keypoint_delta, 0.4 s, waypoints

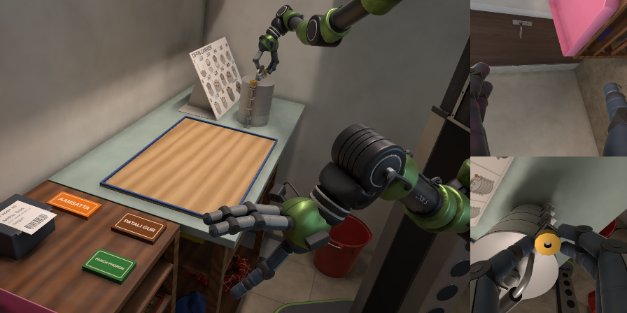R 186 454 1599, 1 100 1, 90 -1 44, 26, tips 0 -24 144, 12 19 146, -12 20 146. L 37 370 368, -87 34 -36, 31 94 13, 126, tips 0 75 145, 12 -74 147, -12 -74 147. Base. Camera 663, 6 49 87, 99 -12 0

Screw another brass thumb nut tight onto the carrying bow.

R500499500516499511480500485t500525491i500480493m500480493 L500500500
